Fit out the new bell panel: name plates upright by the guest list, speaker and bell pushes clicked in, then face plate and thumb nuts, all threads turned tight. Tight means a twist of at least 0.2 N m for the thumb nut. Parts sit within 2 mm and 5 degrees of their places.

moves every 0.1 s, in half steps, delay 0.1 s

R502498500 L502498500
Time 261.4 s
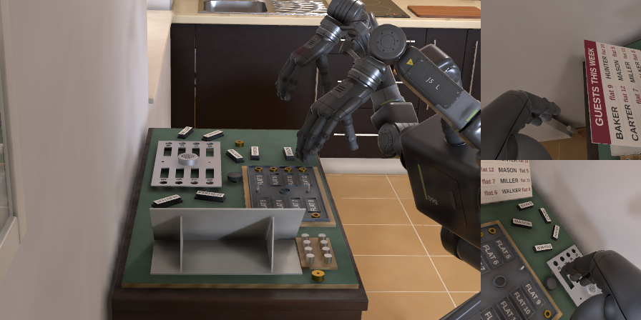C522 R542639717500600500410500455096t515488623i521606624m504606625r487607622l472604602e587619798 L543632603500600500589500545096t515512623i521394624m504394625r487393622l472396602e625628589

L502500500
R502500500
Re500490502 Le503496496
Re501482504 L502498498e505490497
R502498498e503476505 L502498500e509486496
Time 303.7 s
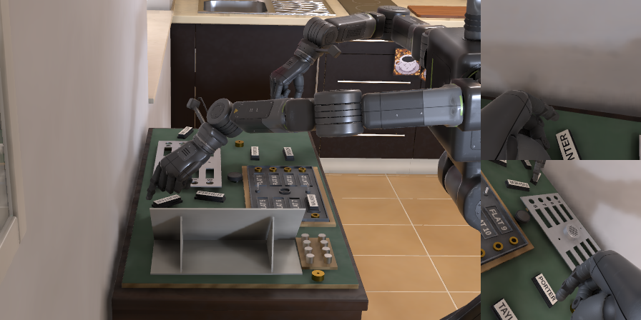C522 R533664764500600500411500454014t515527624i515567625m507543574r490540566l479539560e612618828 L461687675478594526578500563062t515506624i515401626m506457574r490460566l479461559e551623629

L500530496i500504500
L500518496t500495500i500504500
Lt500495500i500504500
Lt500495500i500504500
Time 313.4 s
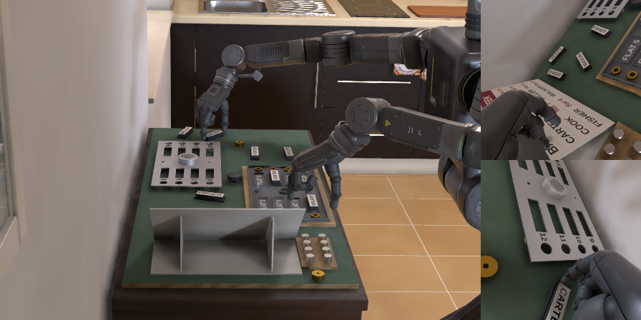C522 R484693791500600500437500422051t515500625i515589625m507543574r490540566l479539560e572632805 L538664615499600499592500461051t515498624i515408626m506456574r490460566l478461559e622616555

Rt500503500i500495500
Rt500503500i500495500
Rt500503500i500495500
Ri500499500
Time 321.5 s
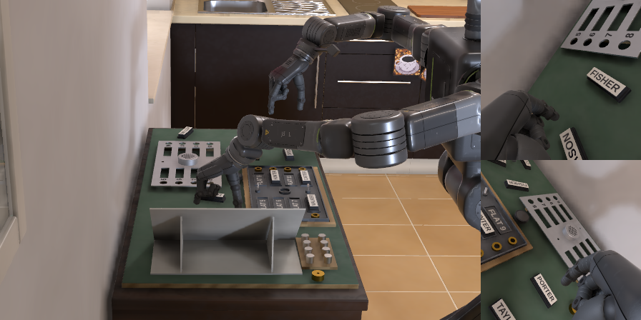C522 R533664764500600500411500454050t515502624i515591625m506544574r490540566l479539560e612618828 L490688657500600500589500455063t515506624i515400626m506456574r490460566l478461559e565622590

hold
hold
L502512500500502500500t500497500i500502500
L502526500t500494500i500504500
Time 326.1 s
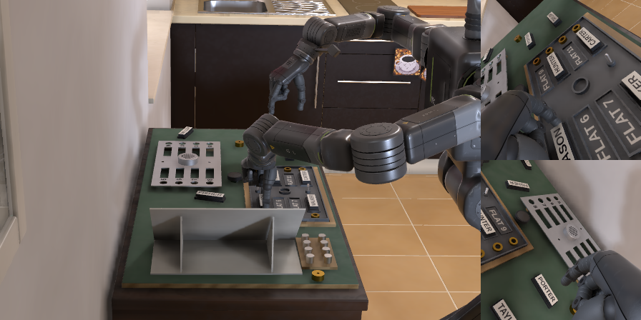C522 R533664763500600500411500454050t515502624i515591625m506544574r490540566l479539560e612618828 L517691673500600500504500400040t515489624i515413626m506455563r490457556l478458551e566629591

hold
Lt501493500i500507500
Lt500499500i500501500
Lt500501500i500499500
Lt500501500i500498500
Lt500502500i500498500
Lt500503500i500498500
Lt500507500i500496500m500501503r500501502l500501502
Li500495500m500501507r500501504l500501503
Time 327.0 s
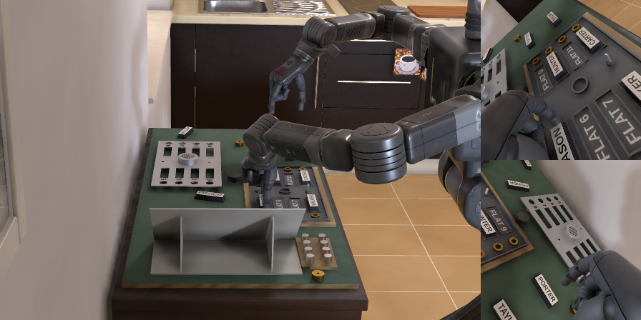C522 R533664763500600500411500454050t515502624i515591625m506544574r490540566l479539560e612618828 L517691673500600500504500400045t515493625i515410625m506455563r490457556l478458551e566630591

Lm500502508r500503505l501502506
Li500500499m500501507r500501506l500501503
L502494498i500503500m500500505l501502504
L502488498r500500504l501501503
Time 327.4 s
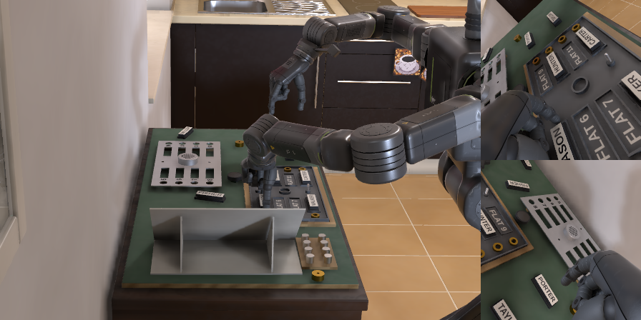C522 R533664763500600500411500454050t515502624i515591625m506544574r490540566l479539560e612618828 L517691673500600500504500400051t515498625i515406625m506457571r490460561l478460556e565630591

L500480498m500499502r500500502l501501503
L500474498r500500502
L502474498l500500501
L502482498
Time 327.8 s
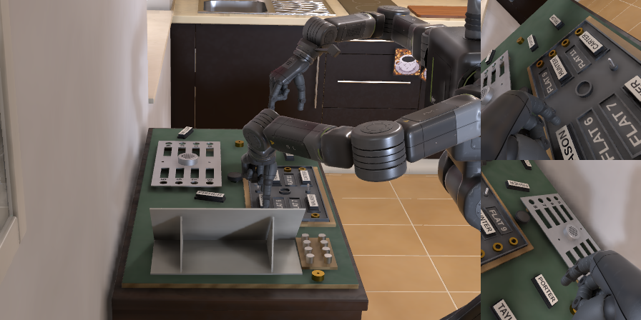C522 R533664763500600500411500454050t515502624i515591625m506544574r490540566l479539560e612618828 L517687673500600500504500400051t515498625i515408625m506456574r490460565l479461559e565628591

hold
hold
hold
L500482498t500496500i500504500
L494466492500498502500t500491500i500510500
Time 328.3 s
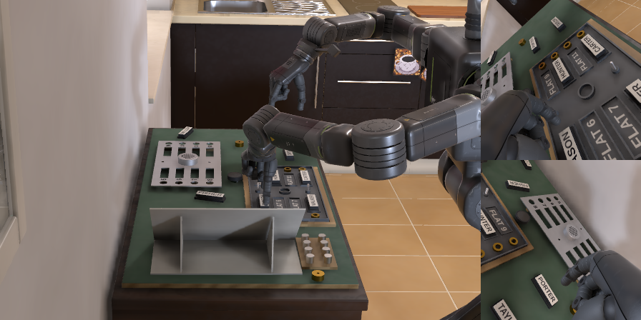C522 R533664763500600500411500454050t515502624i515591625m506544574r490540566l479539560e612618828 L517686673500600500504500400051t515498625i515409625m506456574r490460566l479461559e566627591

L468458466500498506500t500489500i500511500e502478492
L437466440500496508500t500489500i500511500e500484496
L412478419499496510500t500491500i500505500e498494502
L403490410499496512500t500498500i500505500e493504510
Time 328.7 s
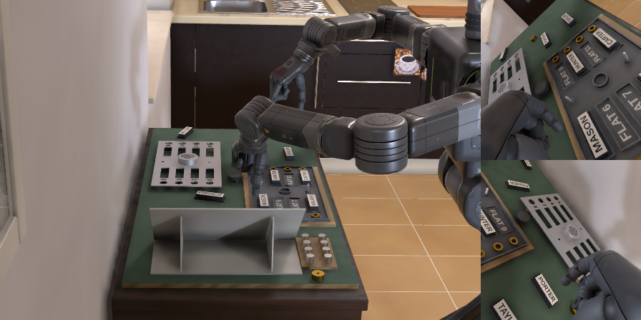C522 R533664763500600500411500454050t515502624i515591625m506544574r490540566l479539560e612618828 L508679665496600500506500400032t515486625i515421626m506456574r490460566l479461559e566624590

L401498408499496512500t500498500e487508519
L401502410499496512500t500501500e480508531
L406516417499496512500t500494499i500506499m500500499r500500499l500500499e478514541
L418530425497496512500t500499500i500501500m499500500r500500501l500500501e473518551
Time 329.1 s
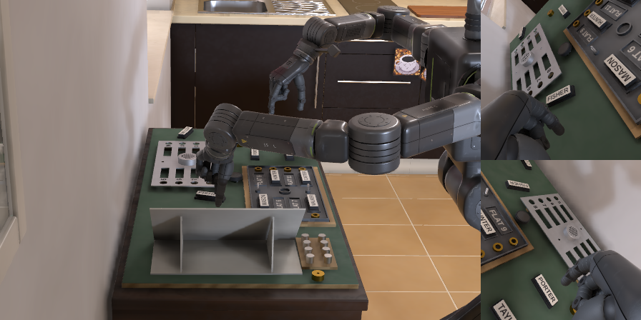C522 R533664763500600500411500454050t515502624i515591625m506544574r490540566l479539560e612618828 L488679648489599500508501400028t515484625i515425626m506456574r490460566l479461559e563625593

L449538451497496510500t500499500i500499500m500500501e480522537
L473538472m500500501r500500501l500500501e491518524
L493528490
L500516496
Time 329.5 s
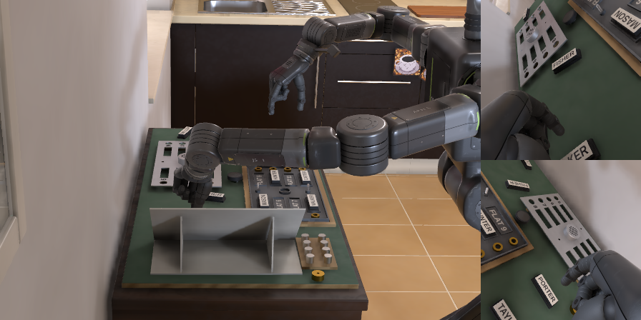C522 R533664763501600500411500454050t515502624i515591625m506544574r490540566l479539560e612618828 L478686640484599499510500401026t515482624i515425625m506456575r490460566l478461560e560629601

L502506500
hold
hold
hold
L502512498500500502500t500497500i500503500
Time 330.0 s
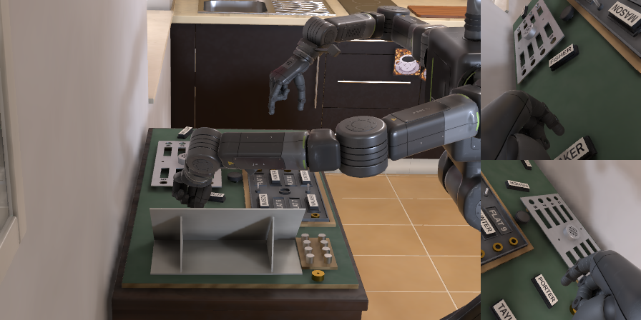C522 R533664763500600500411500454050t515502624i515591625m506544574r490540566l479539560e612618828 L478688640483599498511500401027t515482624i515425625m506456575r490460566l478461560e560630602

L504524498t500494500i500505500
L504526498
L502516498t500495500i500505500
Lt500496500i500505500
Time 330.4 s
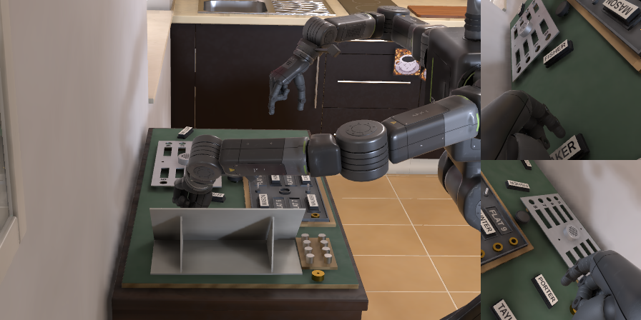C522 R533664763500600500411500454050t515502624i515591625m506544574r490540566l479539560e612618828 L478692640483598498511500401020t515477624i515428625m506456575r490460566l478461560e560632602

L502502498t500496500i500505500
Lt500496500i500505500
Lt500495500i500505500
Lt500495500i500505500
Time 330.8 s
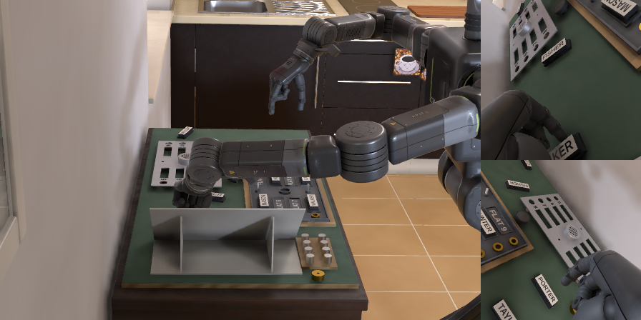C522 R533664763500600500411500454050t515502624i515591625m506544574r490540566l479539560e612618828 L478693640483598498510500401012t515472625i515435626m506456575r490460566l478461560e560633602

Lt499495500i500506500
Lt500499499i500503499
Lt500495498i501506498m500500498r500500498l501500499
Lt501493497i501507497m500500497r500500497l501500497
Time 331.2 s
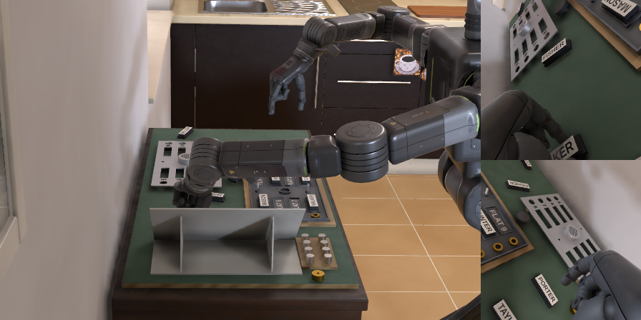C522 R533664763500600500411500454050t515502624i515591625m506544574r490540566l479539560e612618828 L478693640483598498510500401008t515470625i515438626m506456575r490460566l478461560e560633602

L502494500t501492498
L502480502500494500500m500500497r500500497l501500497
L506462506502486500500t501492498i501507498m500500497r500500497l500500498
L516450531502472500500t500491498i501508498m500500497r500500497l500500498
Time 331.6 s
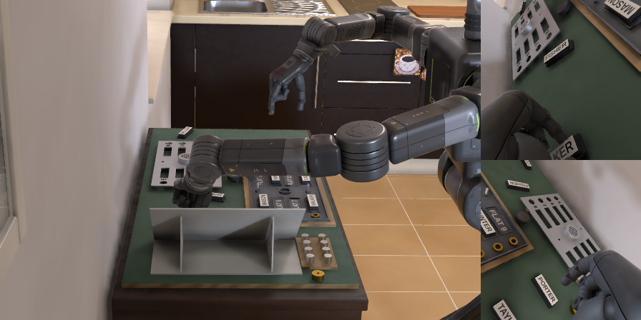C522 R533664763501600500411500454050t515502624i515591625m506544574r490540566l479539560e612618828 L478691640483598498513500401007t515469624i515439625m506456571r490460563l479461557e560632601

L531446558502458500500t501490498i502509498m500500497r500500497l500500498
L542456580504452500500t501489497i502510497m500500497r500500497l501499498e521444455
L543474585506450500500e511440475
L545490589506452500500t501489497i501511497m500500497r500499498l500499498e498444496
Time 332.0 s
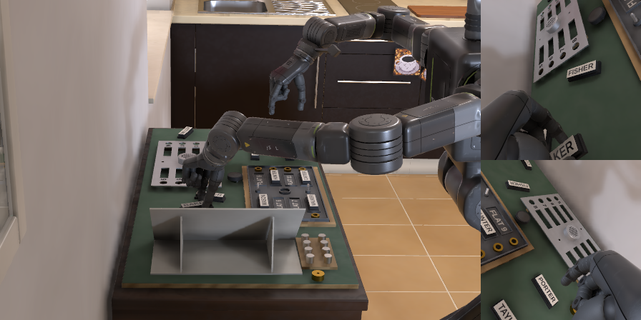C522 R533664763500600500411500454050t515502624i515591625m506544574r490540566l479539560e612618828 L484682651483598494539501408006t515468624i516439625m506456567r490460559l479460554e564625592

L545496587506454500500e489452513
L545500585506456498500e487474519
L541496584506456500500m500499498r499499498l500499499e482506527
L545500589504452500500e478540537
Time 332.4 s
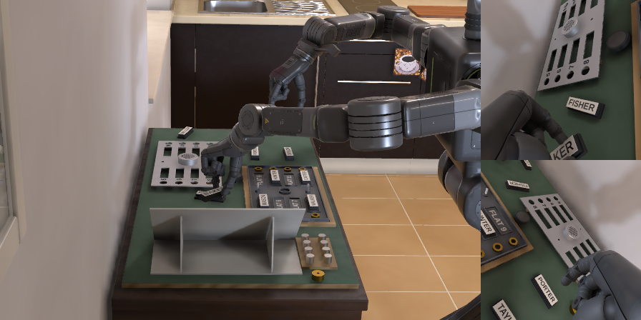C522 R533664763500600500411500454050t515502624i515591625m506544574r490540566l479539560e612618828 L493682668486599493565504424006t515468624i516439625m507456565r490459558l479460552e563616593

L550496605504442502500e466544562
L557496619506434504500e457536594
L561496630506430506500m500500499r500498499l500499499e451526627
L561498630506430506500e456524650
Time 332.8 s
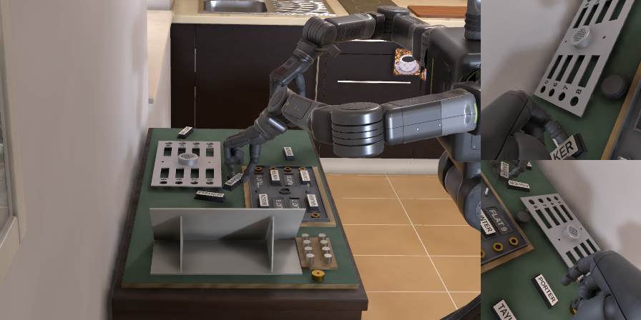C522 R533664763500600500411500454050t515502624i515591625m506544574r490540566l479539560e612618828 L503682689488599490589507455006t515468624i515439626m507455564r490458557l478459552e557623605

L559506621504432504500e469526663
L552514603504442504500e484528649
L534522564502458502500e498532606
L518526531500474502500e507540562
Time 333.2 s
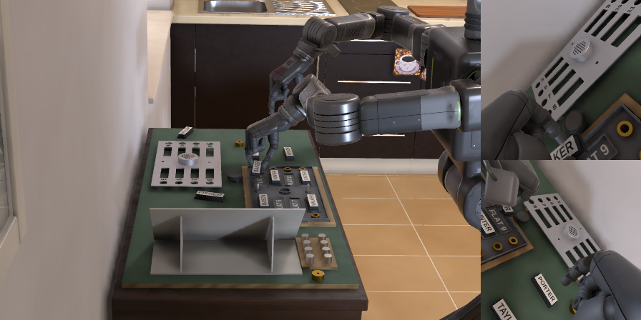C522 R533664764500600500411500454050t515502624i515591625m506544574r490540566l479539560e611618828 L513683710489599489599510492006t515468624i515439626m507455563r490457556l478458551e551628634

L506520508e509536527
L502512500e505526510
L502506498500500500500
hold
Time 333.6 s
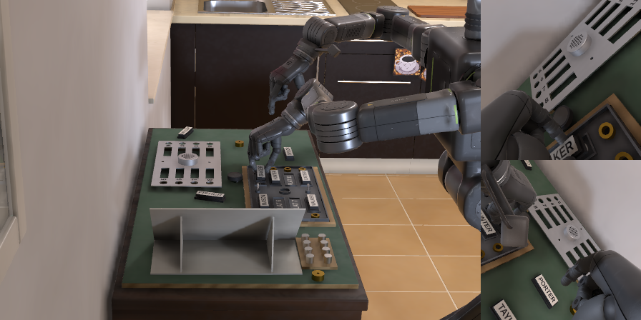C522 R533664763501600500411500454050t515502624i515591625m506544574r490540566l479539560e611618828 L516688714490599487599511504006t515468624i515439626m507455563r490457556l478458551e553635642

hold
hold
hold
L500496498498498504500
L498496502496496506500e503510516
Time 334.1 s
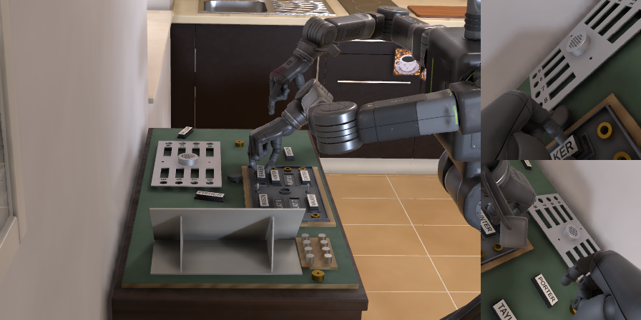C522 R533664764500600500411500454050t515502624i515591625m506544574r490540566l479539560e611618828 L516688714490599487599511504006t515468624i515439626m507455563r490457556l478458551e553635642

L498502504496496506500
L500508500e508524508
L502508498
L502506496
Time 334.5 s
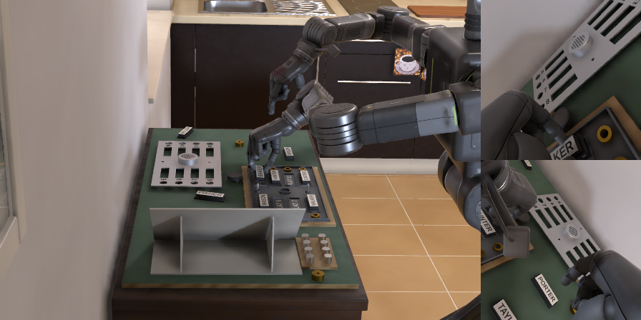C522 R533664764500600500411500454050t515502624i515591625m506544574r490540566l479539560e611618828 L515688715487598485599514505006t515468624i515439626m507455563r490457556l478458551e553638644

L504504494
L508502492
L506502494498500494500
L502504498495500486500
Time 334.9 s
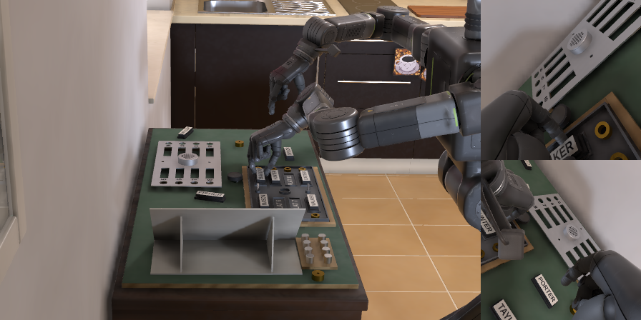C522 R533664763500600500411500454050t515502624i515591625m506544574r490540566l479539560e611618828 L516690714487598485599514505006t515468624i515439626m507455563r490457556l478458551e554639643

L498504500493500484500
L498502502495500486500
L498500500496500492500
hold
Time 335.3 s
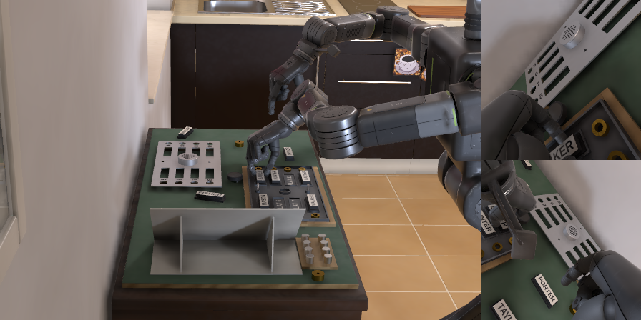C522 R533664764501600500411500454050t515502624i515591625m506544574r490540566l479539560e611618828 L515691715496598481600505505006t515467624i515438626m507455563r490457556l478458551e554639646

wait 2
Lt501495499i501507498
Lt500499500i500501500
Lt500501500i500499500
Lt500501500i500498500
Lt500502500i500498500
Lt500503500i500497500
Lt500504500
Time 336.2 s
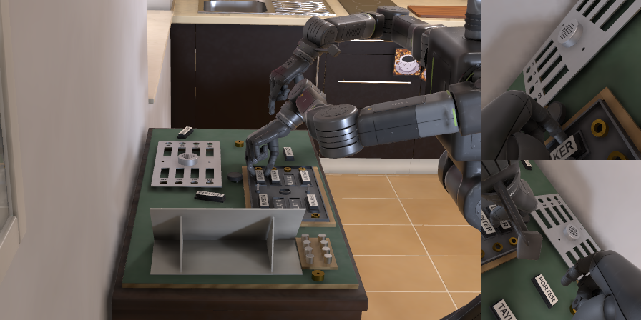C522 R533664763500600500411500454050t515502624i515591625m506544574r490540566l479539560e611618828 L515691715497598480600504505009t515470624i515436626m507455563r490457556l478458551e554639646

Lt500503500
hold
hold
L502494498t501502500
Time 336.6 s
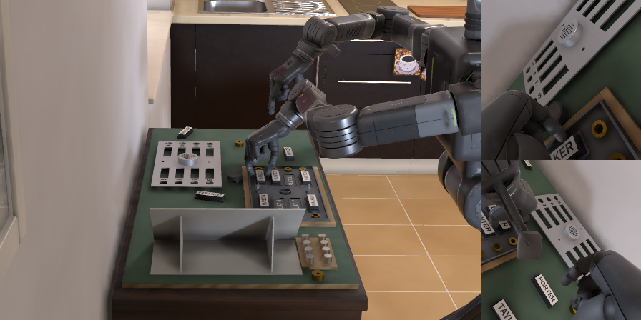C522 R533664763500600500411500454050t515502624i515591625m506544574r490540566l479539560e611618828 L515691715497598480600504505013t515472624i515434626m507455563r490457556l478458551e554639646

L502488498
L502480498
L502472498t500499500i500499500m500501504r500501502l500501501
L502472498m500502507r500502506l501502505
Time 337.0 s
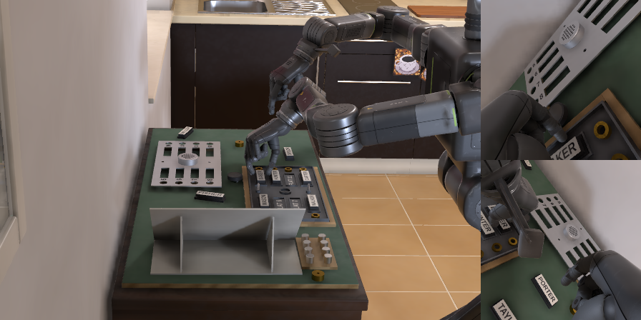C522 R533664763500600500411500454050t515502624i515591625m506544574r490540566l479539560e611618828 L515689715497598480600504505014t516474624i515434626m507455563r490457556l478458551e554638646

Lt499499500m500502508r500502504l500502503
Lm500500504r500503504l501502505
Li500501499m500500502r500502504l500500503
Lm500500502
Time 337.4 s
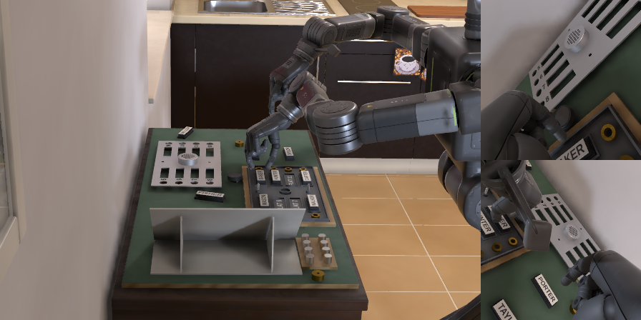C522 R533664763500600500411500454050t515502624i515591625m506544574r490540566l479539560e611618828 L515686715497598480600504505013t515473624i515433626m507457570r490459561l478460555e554637646

L500496498t500502500i500499499l500500502
L500482496t500508500i500492500m500500502r500500502
L495466490502502500500t500509500i499491500m499500502
L470460462504504498500r500499501l501500501
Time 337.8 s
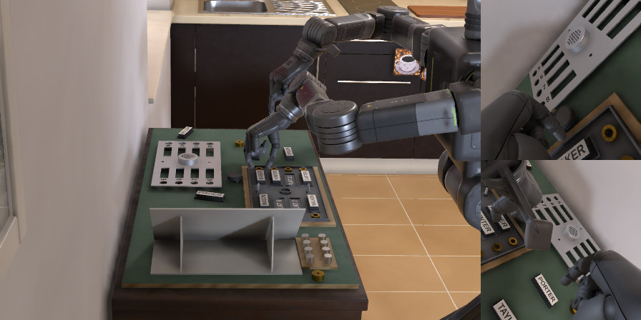C522 R533664763500600500411500454050t515502624i515591625m506544574r490540566l479539560e611618828 L515685715497598480600504505016t515475624i515431625m507457572r490461564l478461558e553636646

L442464431506506498500m500499502r500499501l501500501e492476431
L419476403508506498500m500499501e497480412
L410488393510508499500e503488408
L408496391510508499500e509494416
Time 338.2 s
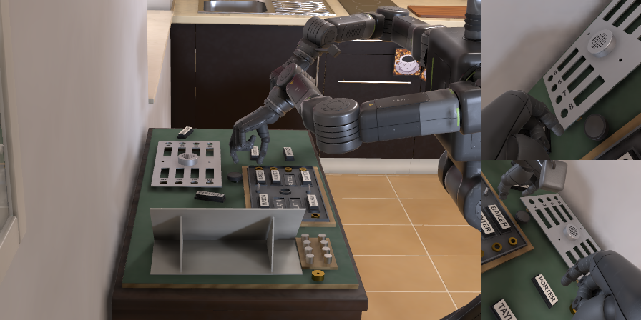C522 R533664763500600500411500454050t515502624i515591625m506544574r490540566l479539560e611618828 L505679704498599484600503502026t515482624i515424625m506457574r490460566l479461559e552632634

L408498393510508499500
L410496393510508499500
L408498391510508499500
L408498391508508500500
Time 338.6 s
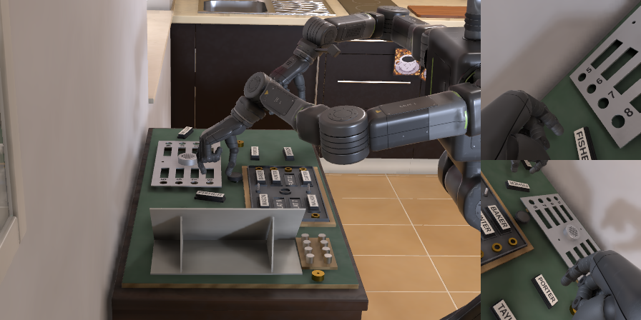C522 R533664763500600500411500454050t515502624i515591625m506544574r490540566l479539560e612618828 L486678683499600490600501496027t515482624i515424625m506456574r490460566l479461559e554631619

L410502393508508500500
L414514397510508499500
L423528406510508499500
L448538435506506500500
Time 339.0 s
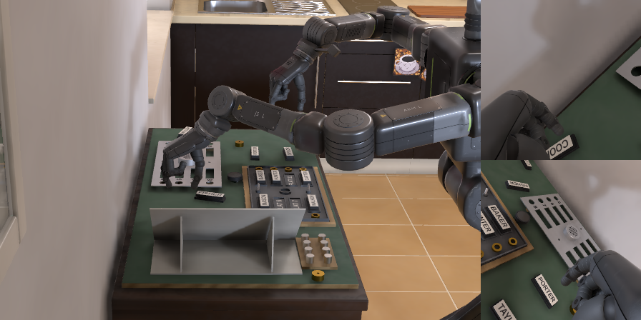C522 R533664763500600500411500454050t515502624i515591625m506544574r490540566l479539560e612618828 L467679663500600497600500491027t515482624i515424625m506456574r490460566l479461559e555632614

L474538466504504500500
L492530492
L500518498
L504508500
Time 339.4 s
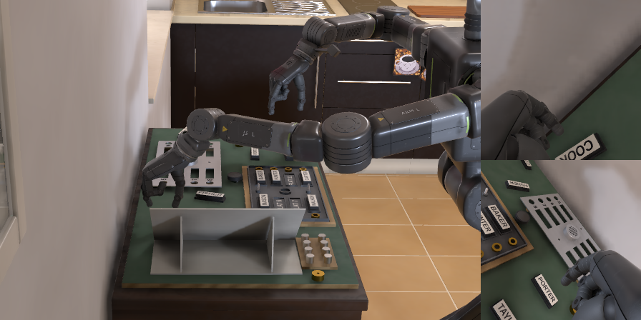C522 R533664763500600500411500454050t515502624i515591625m506544574r490540566l479539560e612618828 L459687654501600500599499487027t515482624i515424625m506456574r490460566l479461559e555635618

L502502500
hold
hold
hold
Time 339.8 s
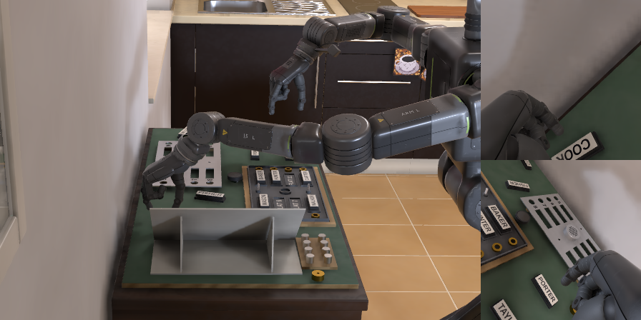C522 R533664763500600500411500454050t515502624i515591625m506544574r490540566l479539560e612618828 L459688655501600500599499487027t515482624i515424625m506456574r490460566l479461559e555635618

L502510500t500495500i500504500e502500502
L504522500500500502500e500506502
L504526498i500504500
L502516498t500496500i500504500
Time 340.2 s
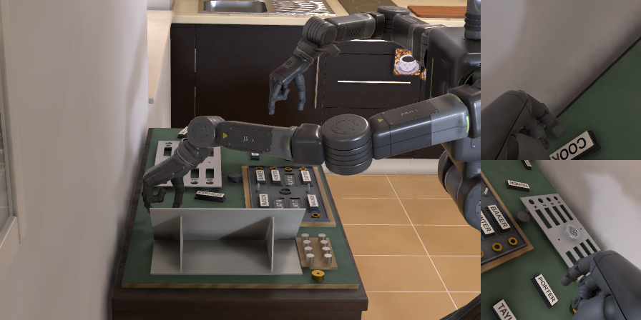C522 R533664763500600500411500454050t515502624i515591625m506544574r490540566l479539560e612618828 L460691655500600500599500487021t515478624i515427625m506456574r490460566l479461559e555636618

L502506498i500504500
L502500500t500497500i500504500
Lt500496500i500504500
Li500504500
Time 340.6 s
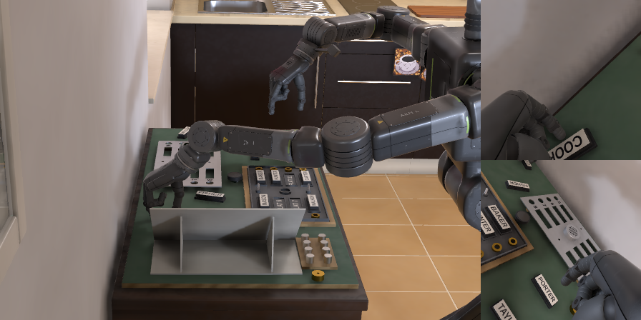C522 R533664763500600500411500454050t515502624i515591625m506544574r490540566l479539560e612618828 L460693655500600500599500488016t515474624i515431625m506456574r490460566l479461559e555637618

L502498498t500496500i500504500
Lt500496500i500504500
Lt500496500i500504500
Lt500496500i500504500
